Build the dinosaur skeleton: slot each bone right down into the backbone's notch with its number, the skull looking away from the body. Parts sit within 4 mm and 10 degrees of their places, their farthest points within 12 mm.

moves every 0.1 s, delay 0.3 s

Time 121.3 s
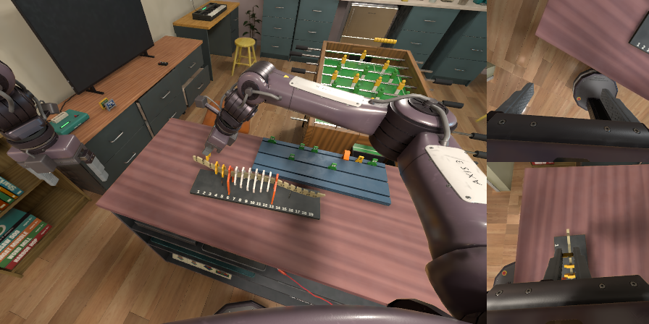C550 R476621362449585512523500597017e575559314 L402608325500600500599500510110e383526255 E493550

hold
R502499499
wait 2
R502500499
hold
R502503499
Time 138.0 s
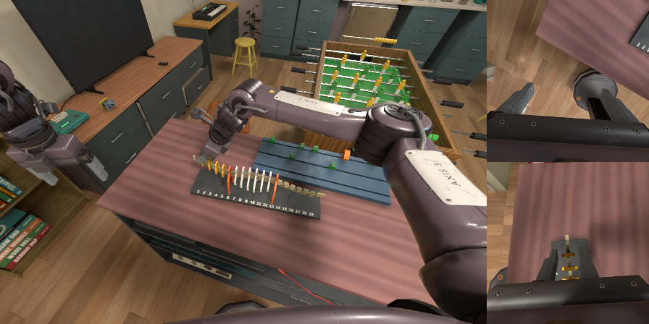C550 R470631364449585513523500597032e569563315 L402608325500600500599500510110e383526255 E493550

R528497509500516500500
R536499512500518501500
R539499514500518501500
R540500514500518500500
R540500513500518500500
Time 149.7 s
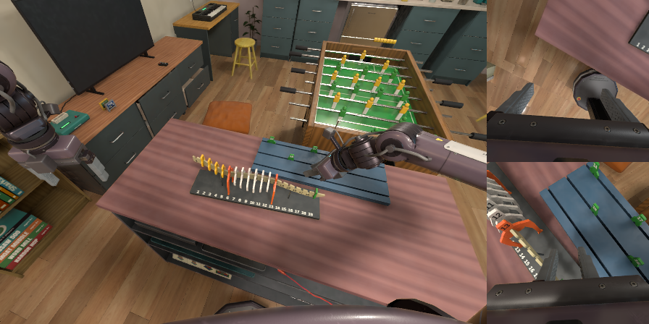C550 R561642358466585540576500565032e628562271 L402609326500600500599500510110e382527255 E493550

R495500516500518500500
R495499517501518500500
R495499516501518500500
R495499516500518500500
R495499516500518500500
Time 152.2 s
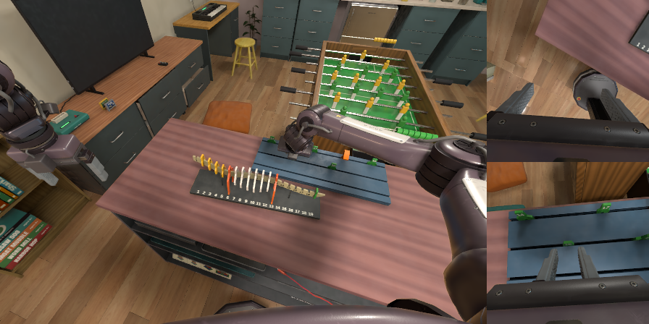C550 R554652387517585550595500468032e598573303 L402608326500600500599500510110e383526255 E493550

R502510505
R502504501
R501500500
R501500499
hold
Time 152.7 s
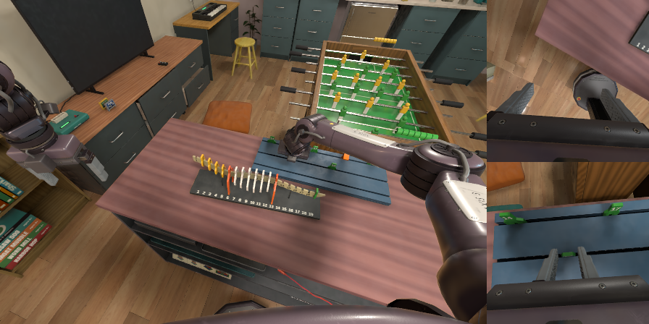C550 R556661392517585550595499468032e593576304 L402608325500600500599500510110e383526255 E493550

hold
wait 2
R501493499500500501500
R501485499
R501473498500499500500
R501463496500497500500
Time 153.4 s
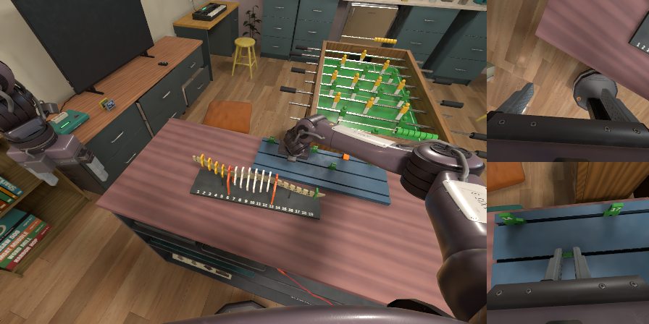C550 R556661392517585550595499468017e593576304 L402608326500600500599500510110e383526255 E493550

R501457493500492500500
R501458489500487500500e521479492
R502466485500484500500
R503477481500482500500
R503488479500481501500
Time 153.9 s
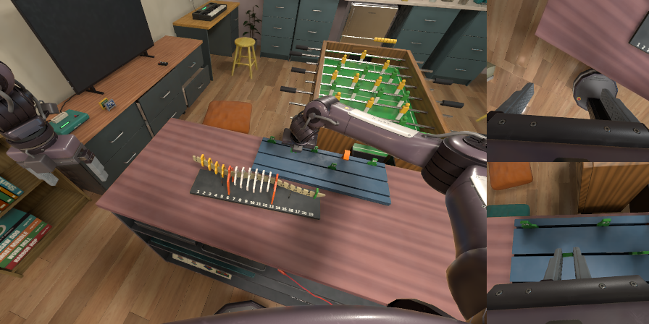C550 R556644391512585552597500477017e599570302 L402608325500600500599500510110e383526255 E493550

R502496478500481501500
R502499478500481500500
R502500478500481500500
R502500478500481500500
R502499478500481500500
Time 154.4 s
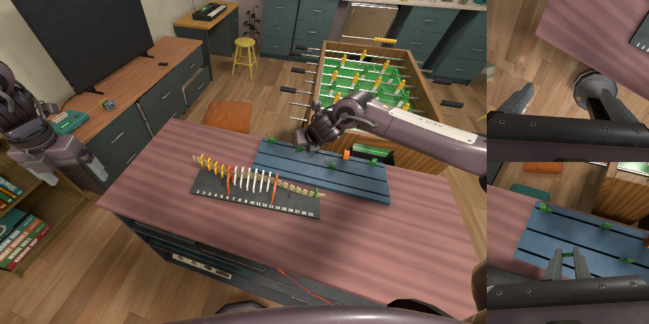C550 R557635380494585553599500512017e613564292 L402608326500600500599500510110e382526255 E493550

R502499478500481500500
R502500478500482500500
R502500478500482501500
R502500478499481500500
R502499478500481500500
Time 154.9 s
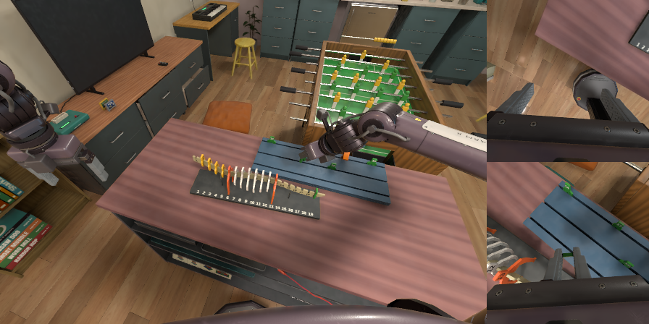C550 R558635369475585547588500547017e623562281 L402608326500600500599500510110e382526255 E493550

R502499478500481500500
R502500478500481500500
R502500478500482500500
R502500477500482500500
R502499478500481500500
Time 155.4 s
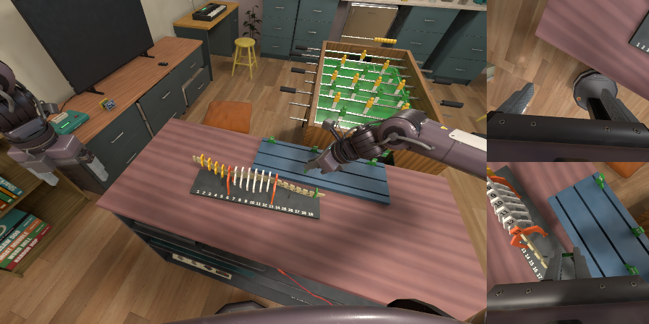C550 R559635357460585535566500575017e627560272 L402608326500600500599500510110e382526255 E493550

R502499480500481500500
R502499482499482500500
R501499487499486500500
R500499492500490500500
R500500495500494500500
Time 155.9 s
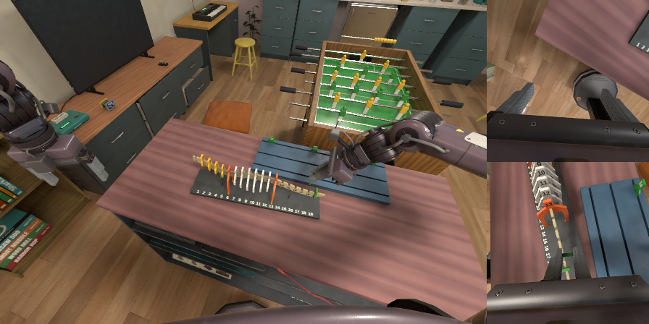C550 R560635346450585519535500594017e629559268 L402608326500600500599500510110e382526256 E493550

hold
hold
hold
R500506500
R500512500
R500515499501501500500
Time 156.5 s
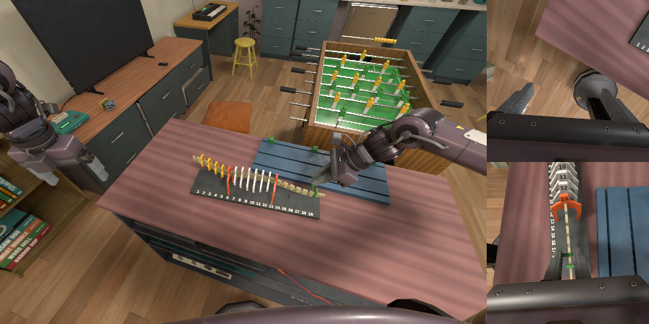C550 R560635343448585512522500597017e629559269 L402608326500600500599500510110e382526255 E493550

R500514499
R500512498
R500511498
R500509499
R500507499
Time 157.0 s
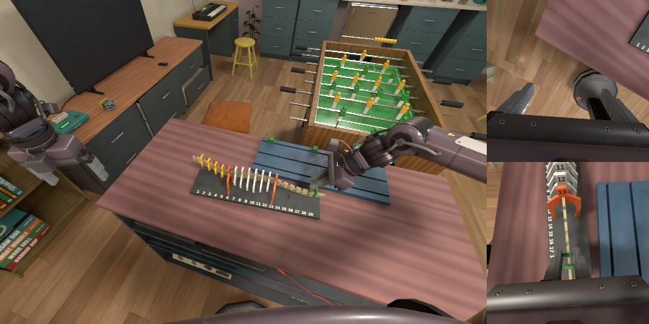C550 R560641343448585513523500597017e629560269 L402608326500600500599500510110e382526255 E493550

R500506500
R499506500
R499506499
R501506499
R501506499
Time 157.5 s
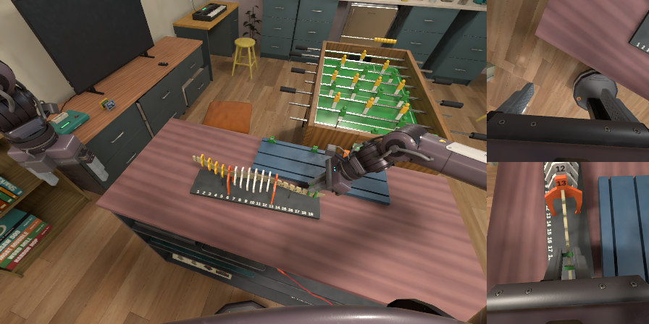C550 R560646343448585513523500597017e628562270 L402608326500600500599500510110e382526256 E493550

R501506499
R501504499
hold
hold
R501502499500500499511
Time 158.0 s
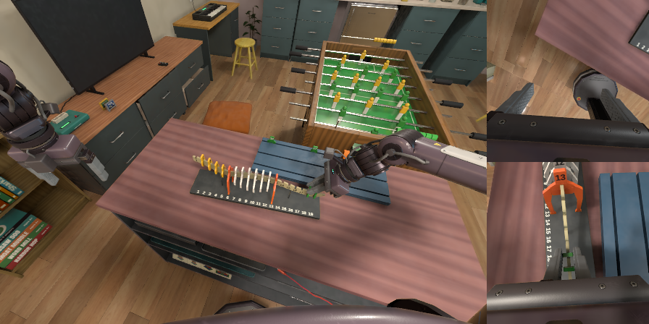C550 R560649343448584513523500597017e628563271 L402608326500600500599500510110e383526256 E493550

R501500499500500499515
hold
hold
hold
R499498498
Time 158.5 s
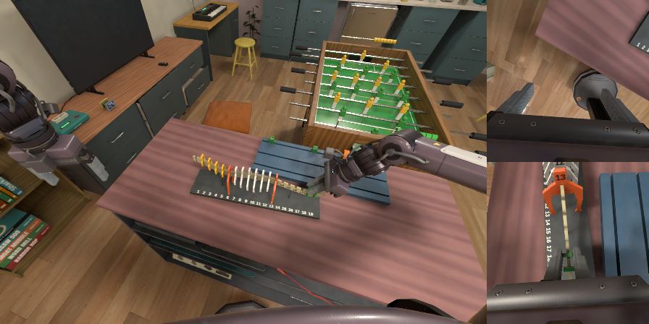C550 R560649343448585513523500597018e628563271 L402609326500600500599500510110e383526256 E493550

R499493499
R499487500
R500481501499503500500
R502479504499507500500
R504485509500512500500
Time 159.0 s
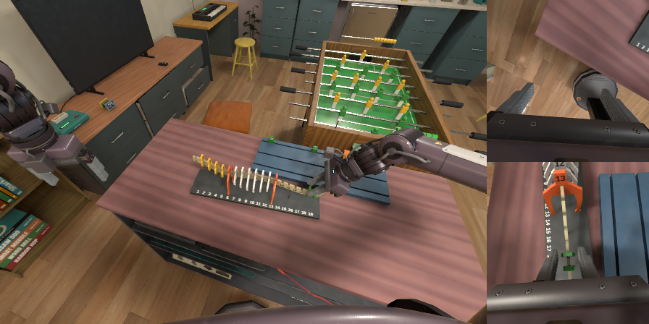C550 R560648343448585513523499597032e628562271 L402608326500600500599500510110e382526255 E493550

R506493514501516500500
R507498517500518500500e500497501
R507499520500518500500
R508498522501518500500
R508500520500518500500
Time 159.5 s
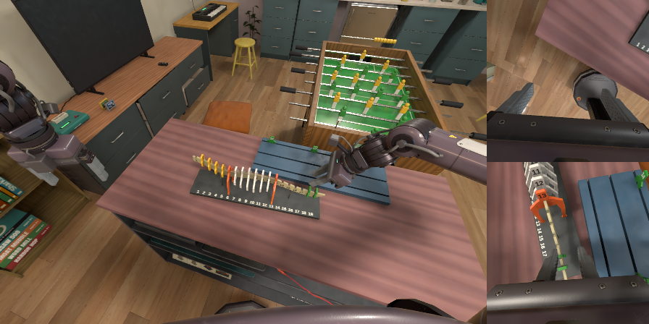C550 R562641348452585523543500590032e629560268 L402608326500600500599500510110e382526256 E493550

R508499520500518500500
R508499520500518500500
R508499520501518500500
R508500520501518499500
R508499521500518499500
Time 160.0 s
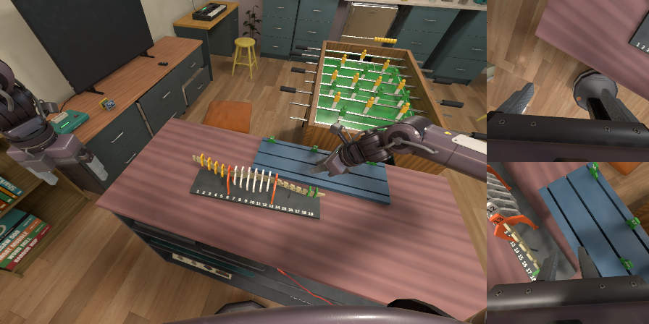C550 R566640360463585537571500570032e628560270 L402608326500600500599500510110e382526255 E493550

R508499521500518500500
R508499521501518500500
R508499519500518500500
R508499519500518500500
R508499520501518500500
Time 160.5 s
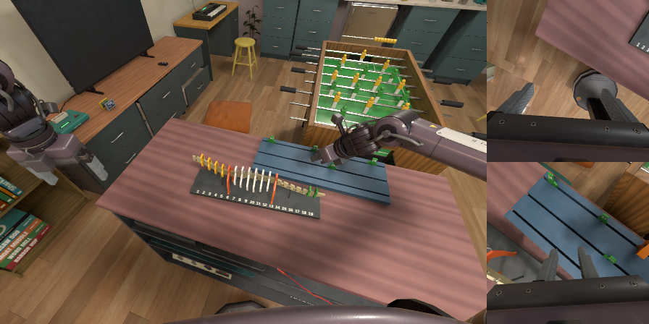C550 R571640372478585548591500542032e625562276 L402608326500600500599500510110e382526255 E493550

R508499520500518500500
R509500520500518499500
R508503520500518499500
R508507519500518500500
R508511518501518500500
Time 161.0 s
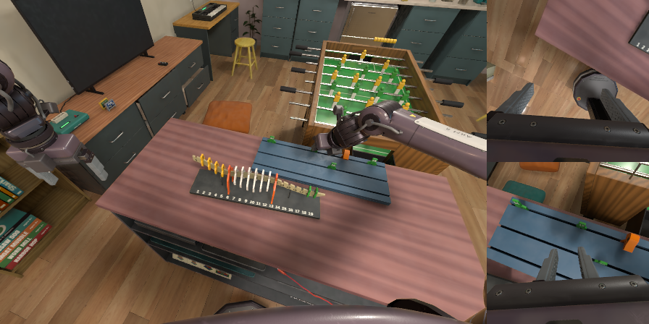C550 R576640384496585553600500508032e620564284 L402608326500600500599500510110e382526255 E493550

R507513516501517500500
R504510510500514500500
R503506505500509499500
R502502501500505499500
hold
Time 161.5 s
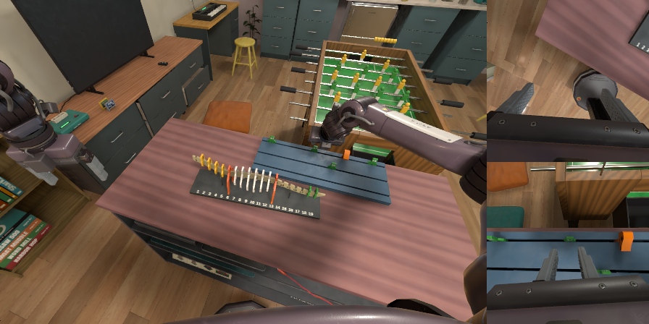C550 R580646394513585551597500475032e610568294 L402608326500600500599500510110e382526255 E493550

R500499499
hold
R500501499
R502506503
R503513507
R504519510
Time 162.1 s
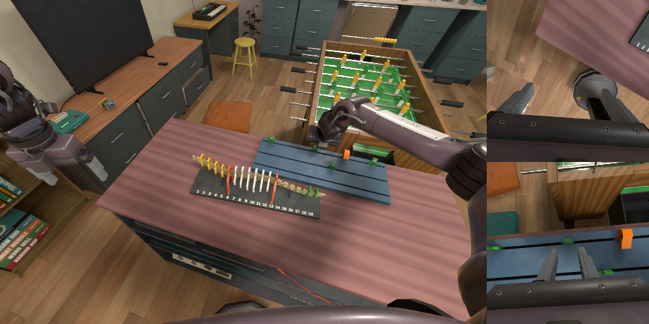C550 R580647395517585550595499468032e607569297 L402608326500600500599500510110e382526255 E493550

R505523512501499501500
R504521512
R503516509500500500468
R502510505
R501504501
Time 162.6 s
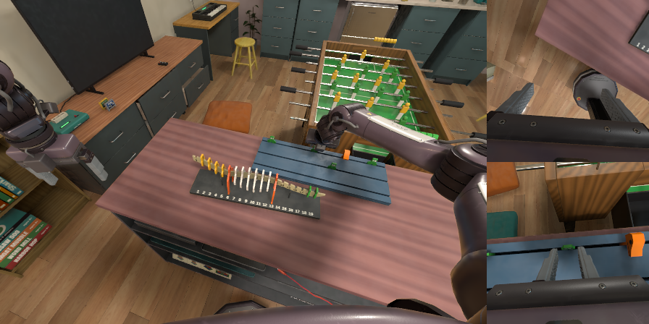C550 R582656400517585550595500469032e602573300 L402608326500600500599500510110e383526255 E493550

R501500500501500500500
hold
hold
hold
hold
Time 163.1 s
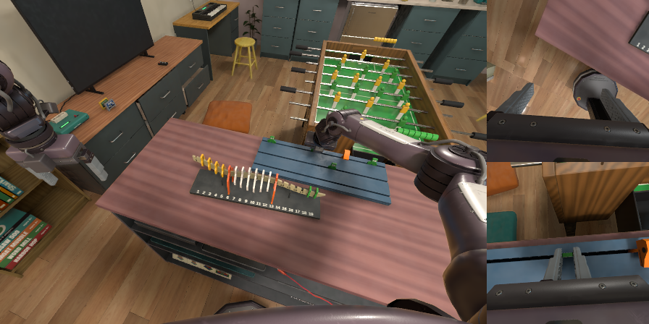C550 R583661403517585550595500469017e598575302 L402608325500600500599500510110e383526255 E493550

hold
R500493499
R500485498
R500473498500499500500e505486500
R499464496500497500500
R497457492500492500500
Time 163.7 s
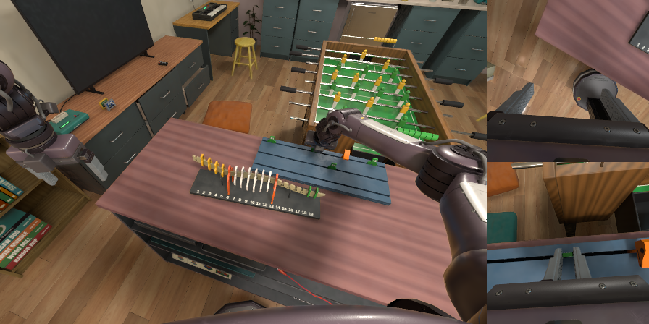C550 R583659403517585550595500469017e599575302 L402608325500600500599500510110e382526255 E493550

R494457487500487500500
R492464481500483500500
R490473476500481500500
R489485474500481501500
R488494475499482501500
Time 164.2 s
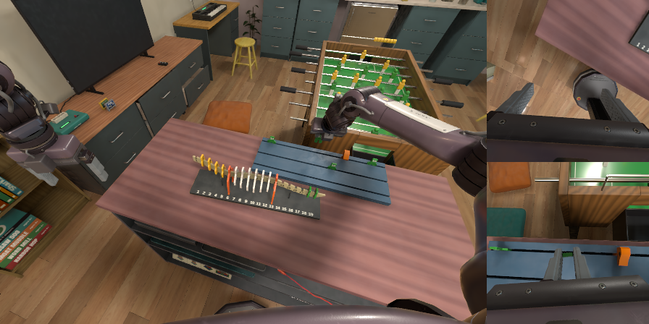C550 R581639399509584553599500484017e607566297 L402608325500600500599500510110e382526255 E493550

R488499475499481500500
R487500474500481500500
R488500473500481500500
R488499473500481500500
R488499474500482500500
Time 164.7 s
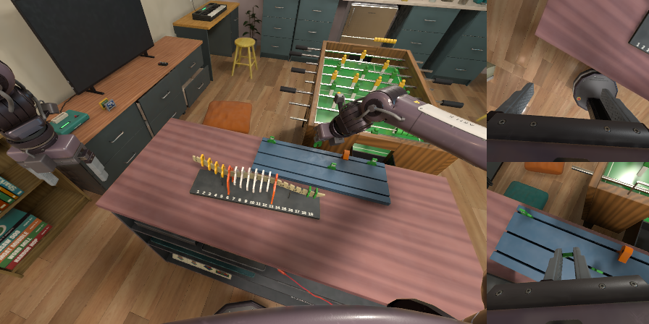C550 R575634386490585552598500520017e618562287 L402608326500600500599500510110e382526255 E493550

R488500474500482501500
R488500474500481501500
R488499474500481500500
R488499474500481500500
R488500473499481500500
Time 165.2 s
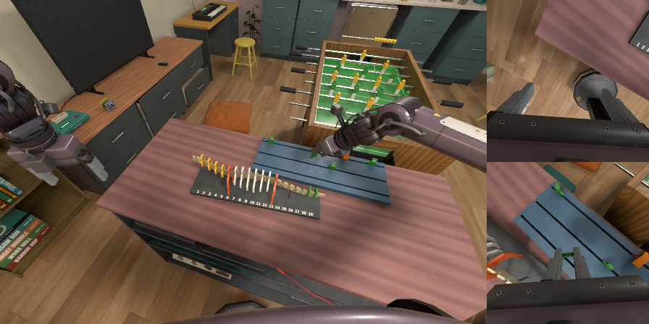C550 R568634372472585545585500553017e625561278 L402608326500600500599500510110e382526255 E493550

R489500473499482500500
R488499474500482500500
R488499474500481500500
R488500474500481500500
R489499476500481500500
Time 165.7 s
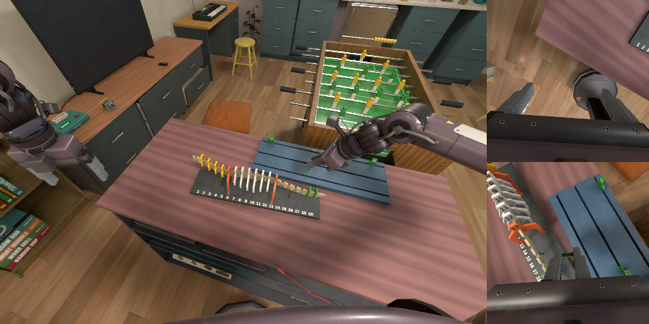C550 R561634358458585532561500579017e627560272 L402608326500600500599500510110e382526255 E493550

R491499478500482500500
R493499484500485500500
R496500490500490500500
R498500495500495500500
hold
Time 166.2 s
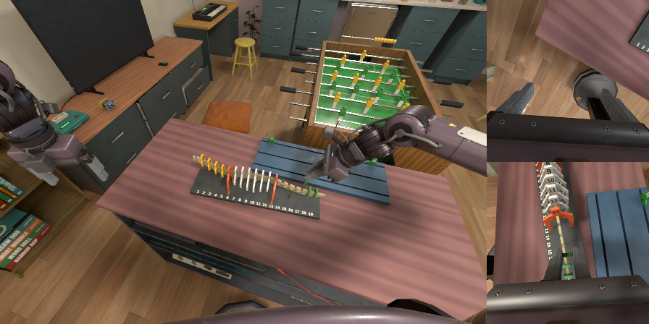C550 R555634346449585516530499596017e628559271 L402608326500600500599500510110e382526255 E493550

hold
hold
R501506499
R501513500
R500515500e497501507
R500514499500500500500
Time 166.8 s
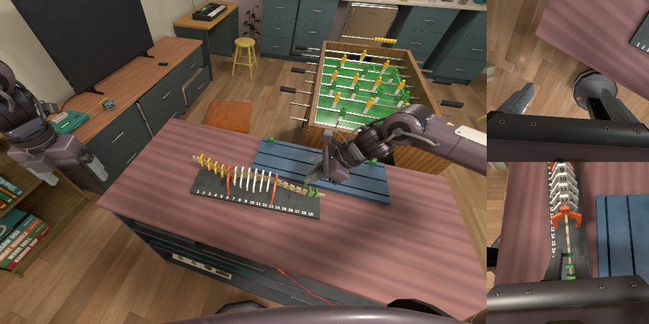C550 R554634344448585512523500597017e628559272 L402608326500600500599500510110e382526255 E493550

R500512499
R500511498
R500509499
R501508499
R500506499
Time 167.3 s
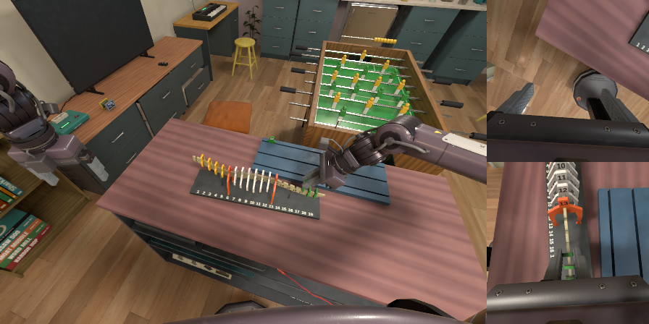C550 R554642344448585512523500597017e627561273 L402609326500600500599500510110e382526255 E493550

R499506499
R500506499
R501506499
R501506499
R501506499
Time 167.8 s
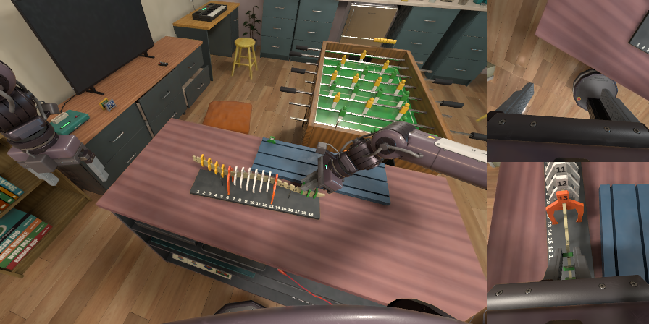C550 R554646344448585512523500597017e626562274 L402608326500600500599500510110e382527256 E493550

hold
R501503499
hold
hold
R501502499499500499511
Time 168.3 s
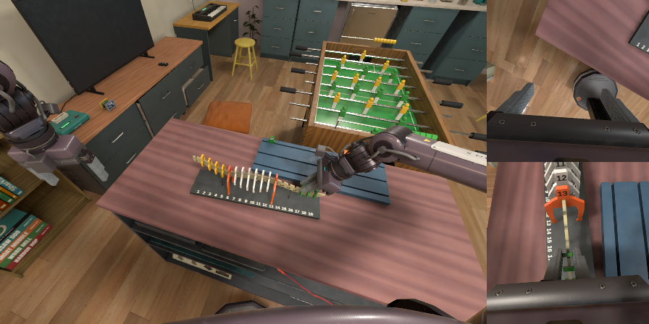C550 R554648344448584512523500597017e626563275 L402609326500600500599500510110e383527256 E493550

R501501499500500499515
R501500499
R501500499500500500500
hold
R499498499
R499493499
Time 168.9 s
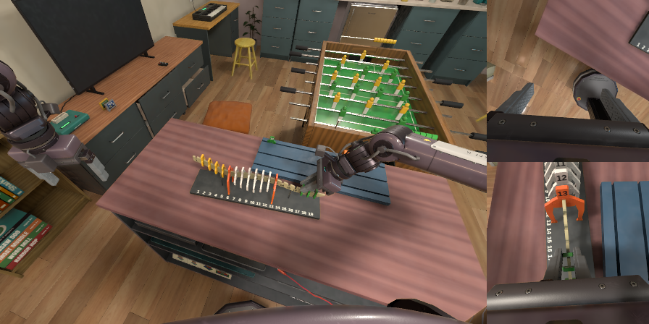C550 R554648344448585512523500597020e626562274 L402609326500600500599500510110e383526256 E493550

R500489499500501500500
R502487500500504500500
R504487501500507500500
R507491504500512500500
R510496507500516500500
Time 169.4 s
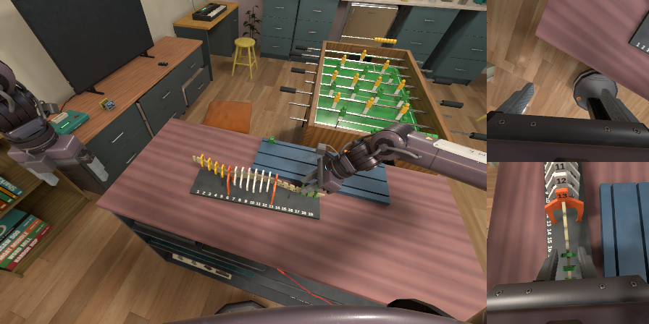C550 R554646344448585512523500597032e626562274 L402608326500600500599500510110e382526255 E493550

R513499509500518500500
R515500510500518500500
R516499510500518500500
R516499511500518500500
R516500510501518500500
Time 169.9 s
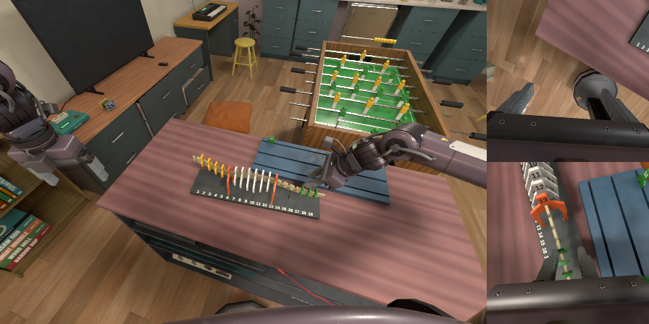C550 R559642348453585524546500589032e629561269 L402608326500600500599500510110e382526255 E493550

R515500510501518500500
R515499510500518500500
R516499510500518499500
R516499510500518499500
R515499510500518500500
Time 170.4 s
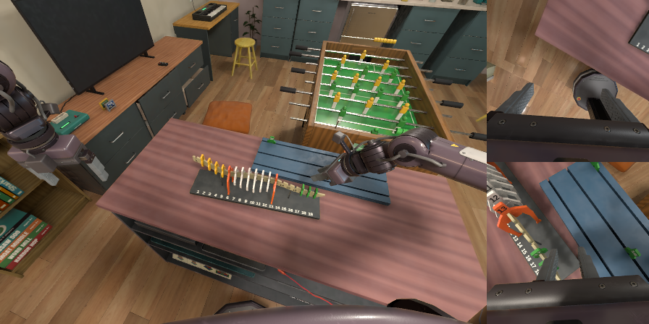C550 R568642354464585539574500568032e630560265 L402608326500600500599500510110e382526255 E493550

R515499510500518500500
R516499510500518500500
R516499510501518500500
R515500510501518499500
R515499510500518499500
